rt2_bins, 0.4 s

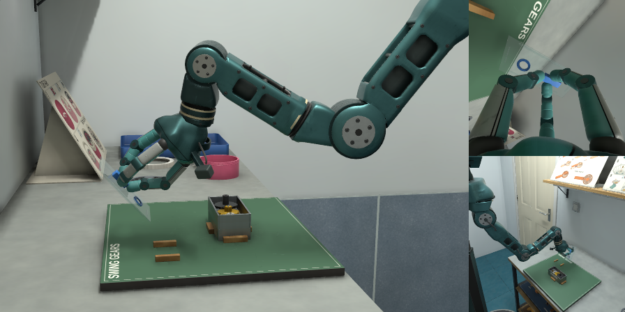R 605 227 134, 69 35 -63, 44 48 76, 11, tips 0 -13 152, 13 7 152, -11 7 152. Base. Camera 8 1067 373, 42 -89 -19, -90 -43 0

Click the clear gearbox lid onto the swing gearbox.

0 109 100 127 51 133 197 255 128 128 128 128 128 128 128 128 128 128 128 128
